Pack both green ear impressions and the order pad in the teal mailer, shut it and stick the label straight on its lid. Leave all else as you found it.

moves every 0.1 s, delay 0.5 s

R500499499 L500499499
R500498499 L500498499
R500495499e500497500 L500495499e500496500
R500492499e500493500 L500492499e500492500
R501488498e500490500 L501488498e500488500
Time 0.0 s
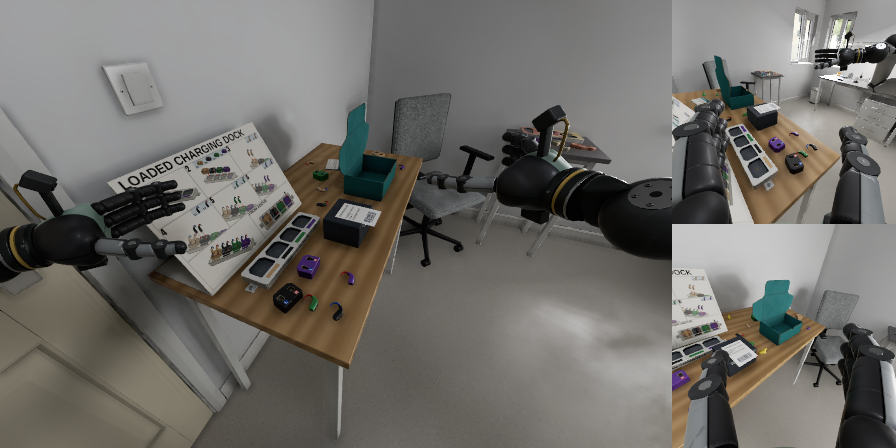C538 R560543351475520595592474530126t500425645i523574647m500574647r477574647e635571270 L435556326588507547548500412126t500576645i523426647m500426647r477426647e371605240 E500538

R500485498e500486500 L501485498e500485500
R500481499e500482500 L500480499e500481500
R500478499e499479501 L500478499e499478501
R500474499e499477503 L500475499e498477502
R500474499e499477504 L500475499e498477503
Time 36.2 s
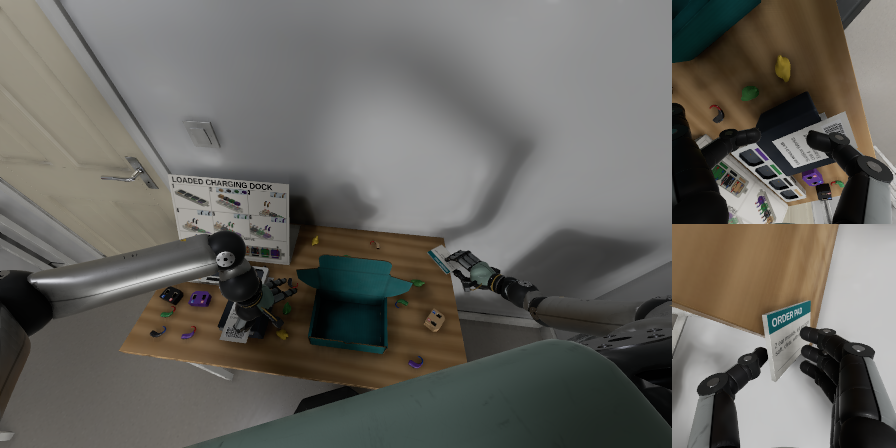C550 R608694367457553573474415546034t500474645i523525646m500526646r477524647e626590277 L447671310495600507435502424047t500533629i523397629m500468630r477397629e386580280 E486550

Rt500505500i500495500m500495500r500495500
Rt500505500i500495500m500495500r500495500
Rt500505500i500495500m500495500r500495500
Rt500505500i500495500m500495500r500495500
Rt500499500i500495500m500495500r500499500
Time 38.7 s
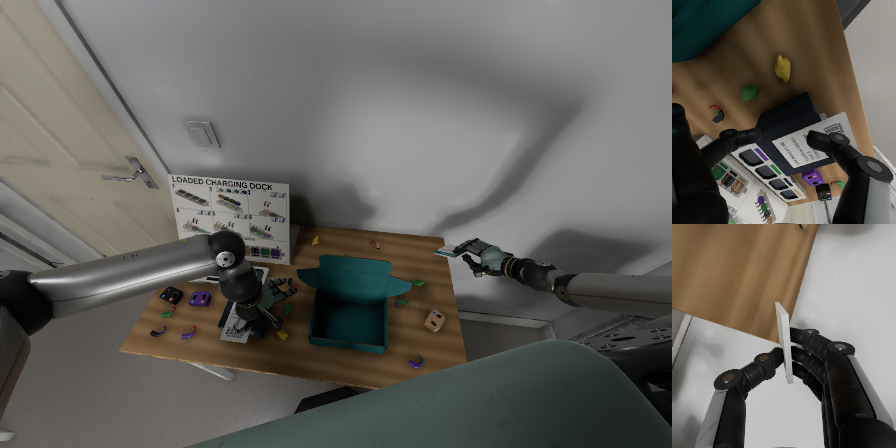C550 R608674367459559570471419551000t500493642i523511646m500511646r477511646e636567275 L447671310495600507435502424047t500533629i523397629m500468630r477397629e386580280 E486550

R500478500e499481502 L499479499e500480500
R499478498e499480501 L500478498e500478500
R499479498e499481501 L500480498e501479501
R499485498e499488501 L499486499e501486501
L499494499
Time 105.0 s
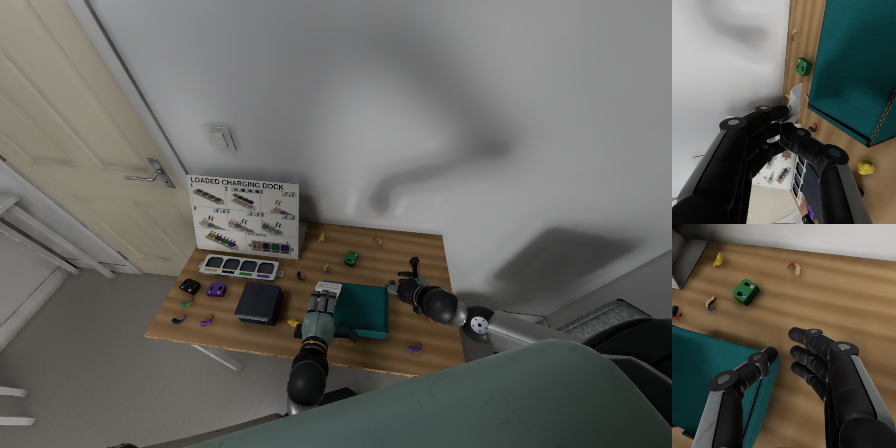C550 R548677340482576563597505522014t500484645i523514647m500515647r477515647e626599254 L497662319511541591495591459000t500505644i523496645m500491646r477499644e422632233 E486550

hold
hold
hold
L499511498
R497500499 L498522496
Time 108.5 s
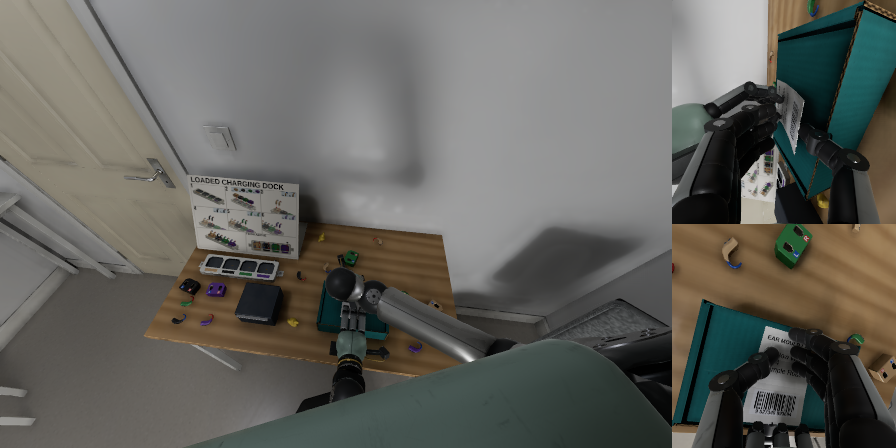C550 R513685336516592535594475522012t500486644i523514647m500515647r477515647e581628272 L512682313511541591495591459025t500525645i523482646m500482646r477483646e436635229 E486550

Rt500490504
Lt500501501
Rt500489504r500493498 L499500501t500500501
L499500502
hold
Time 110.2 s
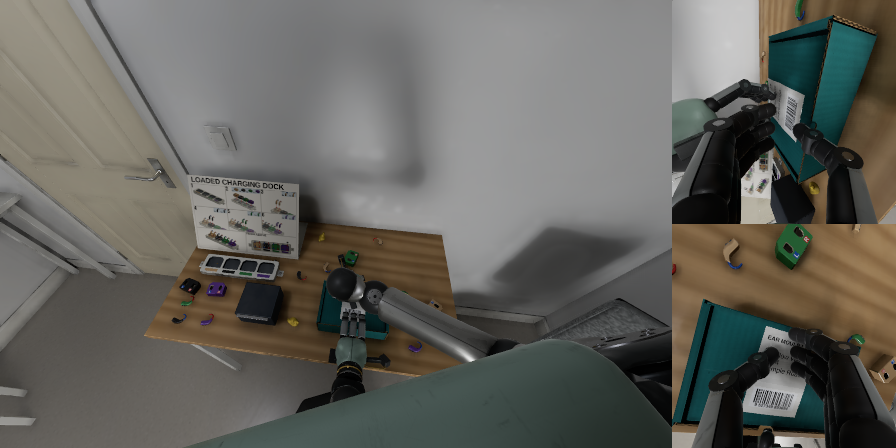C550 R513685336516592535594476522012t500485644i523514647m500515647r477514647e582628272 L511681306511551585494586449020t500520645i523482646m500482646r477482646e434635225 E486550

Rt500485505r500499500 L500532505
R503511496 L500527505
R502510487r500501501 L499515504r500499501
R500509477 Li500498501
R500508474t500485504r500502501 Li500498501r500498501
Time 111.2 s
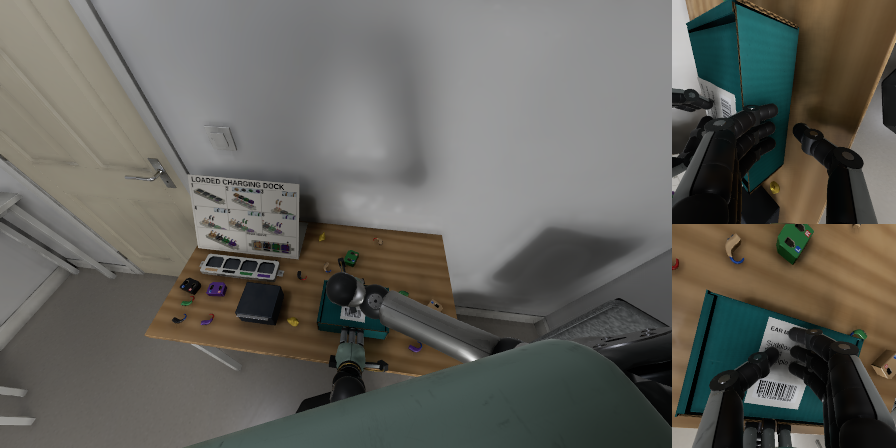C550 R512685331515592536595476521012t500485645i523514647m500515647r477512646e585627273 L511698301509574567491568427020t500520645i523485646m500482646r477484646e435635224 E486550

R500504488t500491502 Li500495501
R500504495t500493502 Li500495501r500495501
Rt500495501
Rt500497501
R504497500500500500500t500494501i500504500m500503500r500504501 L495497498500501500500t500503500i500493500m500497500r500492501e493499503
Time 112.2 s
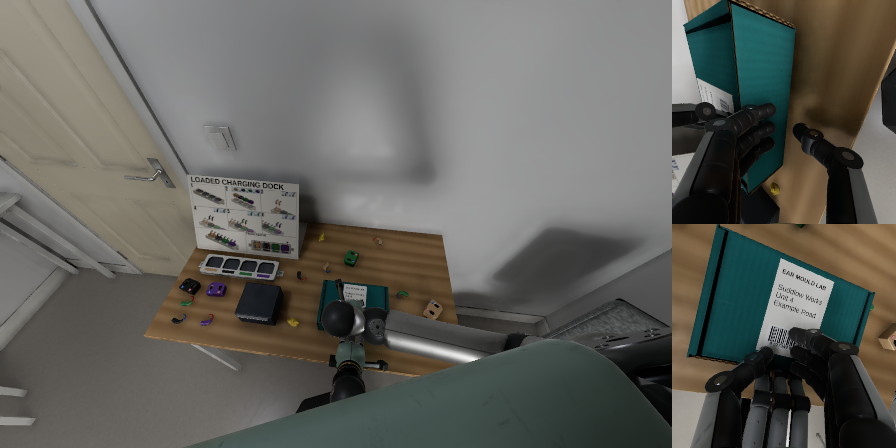C550 R511685316516592536594475522019t500478646i523514647m500515647r477514646e589625274 L511698301509574567491567427020t500520645i523481647m500482646r477482646e434635224 E486550

R548493520509504509500 L464478490500508500500
R549493520510504509500e539468473 L480488494
R549492520510504508500m500501500e531472464
R551492519510504508500e526472464
R544493518509503507500e521474474
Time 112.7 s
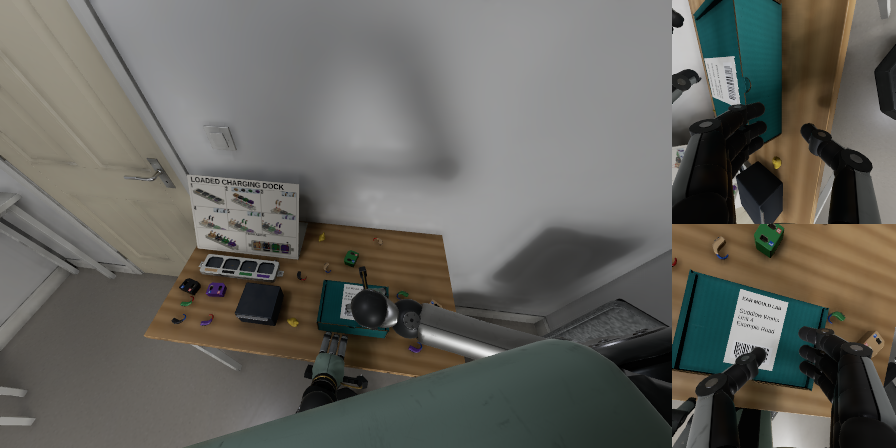C550 R529675325508589545597483515042t500469645i523528647m500528647r477528647e611613267 L494688291516574565482567428042t500531645i523469647m500471646r477469646e407628218 E486550

R523496510505502504500e510487487
R506498503
hold
hold
hold
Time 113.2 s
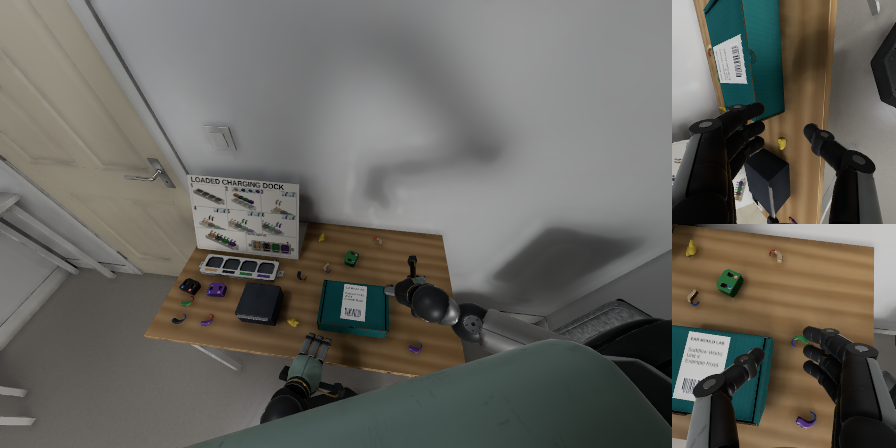C550 R554671336498581559600498506045t500468645i523530647m500530647r477530646e627598250 L487684289520574564478567429045t500532645i523469647m500470646r477469647e400625217 E486550

hold
L499499497
R500499498 L499499497
hold
hold
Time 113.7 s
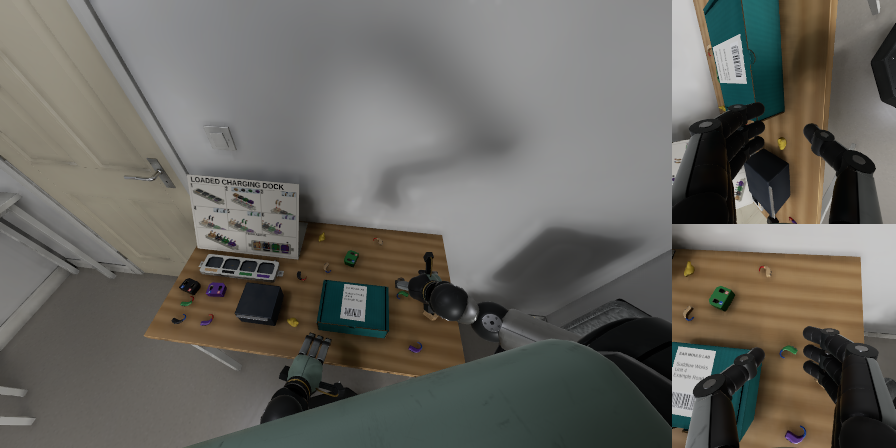C550 R558670338497579561600500505045t500468645i523530647m500530647r477530646e628597249 L487684289520574564478567429045t500532645i523469647m500470646r477469647e400625217 E486550

hold
hold
hold
hold
hold
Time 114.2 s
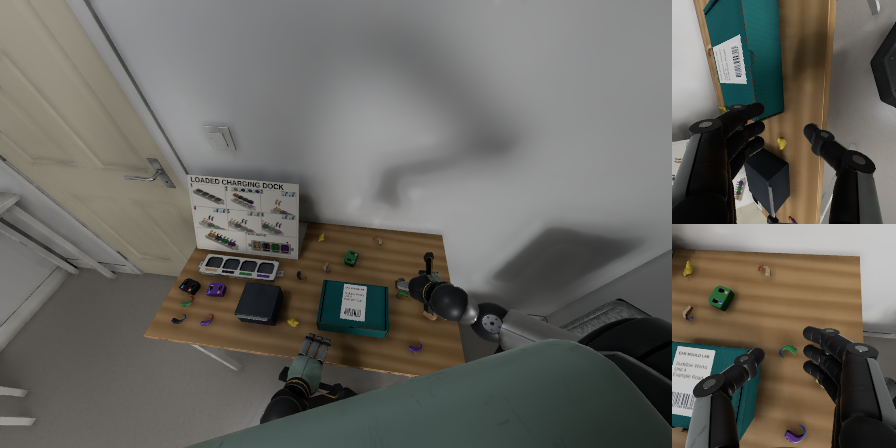C550 R558670338497579561600500505045t500468645i523530647m500530647r477530646e628597249 L486683288520574564478567429045t500532645i523469647m500470646r477469647e400625216 E486550

hold
hold
hold
hold
hold
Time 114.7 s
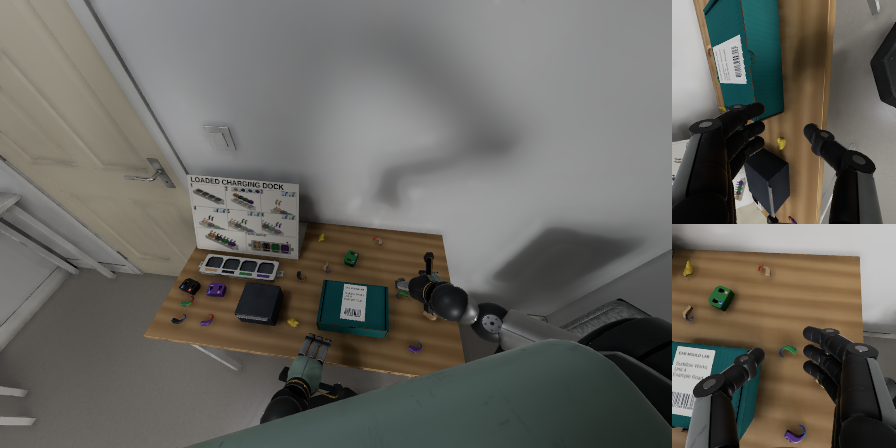C550 R558670338497579561600500505045t500468645i523530647m500530647r477530646e628597249 L486684288520574564478567429045t500532645i523469647m500470646r477469647e400625216 E486550

hold
hold
hold
hold
hold
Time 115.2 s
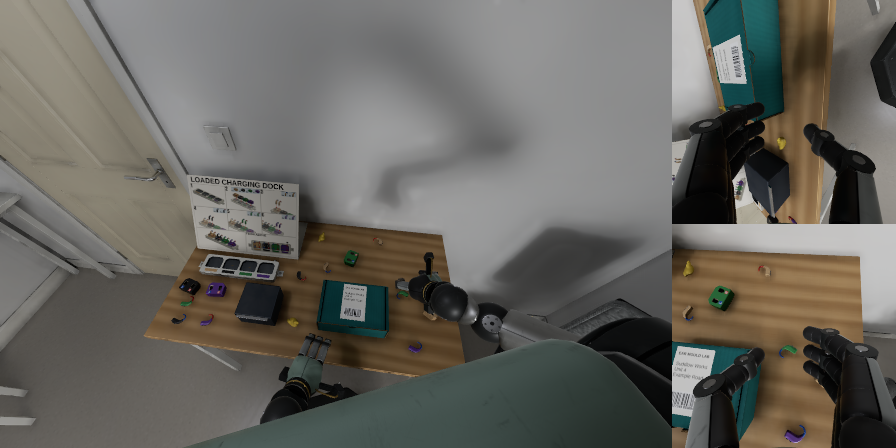C550 R558670338497579561600500505045t500468645i523530647m500530647r477530646e628597249 L486684288520574564478567429045t500532645i523469647m500470646r477469647e400625216 E486550

done
